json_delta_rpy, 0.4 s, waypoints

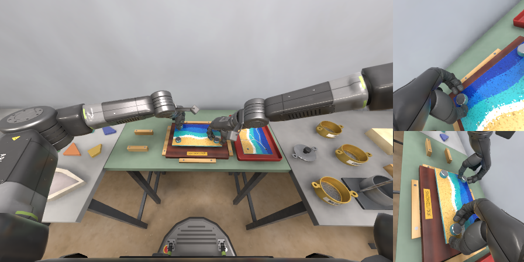R 446 -90 65, -1 -1 -100, 63 78 -1, 32, tips 15 23 124, 24 70 125, 6 69 125, -10 41 65, -21 39 59. L 536 79 67, 0 0 -100, -99 12 0, 31, tips 15 -24 124, 24 -70 126, 7 -70 125, -10 -41 66, -22 -40 59. Base. Head 0 46. Camera 93 -1 521, 66 0 -75, 0 -100 0

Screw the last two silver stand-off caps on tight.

{"right": {"position": {"x": 2.4, "y": 1.4, "z": 0.4}, "rotation": {"roll": -0.1, "pitch": -0.3, "yaw": 21.0}, "thumb": {"thumb_x": 0.2, "thumb_y": -0.2, "thumb_z": 0.0}, "index": {"index_x": 0.0, "index_y": 0.1, "index_z": 0.0}, "middle": {"middle_x": 0.0, "middle_y": 0.1, "middle_z": 0.0}, "ring": {"ring_x": 0.0, "ring_y": -1.0, "ring_z": 1.0}, "little": {"little_x": -0.3, "little_y": 0.6, "little_z": -1.1}}, "left": {"position": {"x": 0.0, "y": 0.8, "z": -0.1}, "rotation": {"roll": 0.3, "pitch": -0.1, "yaw": 21.7}, "thumb": {"thumb_x": -0.7, "thumb_y": -0.7, "thumb_z": 0.1}, "index": {"index_x": 0.0, "index_y": -0.4, "index_z": 0.1}, "middle": {"middle_x": 0.0, "middle_y": -0.1, "middle_z": 0.0}, "ring": {"ring_x": 0.0, "ring_y": 0.0, "ring_z": 0.1}, "little": {"little_x": 1.0, "little_y": 1.0, "little_z": 0.1}}, "base": {"forward": 0.3, "left": -0.1, "turn_left": 0.0}}
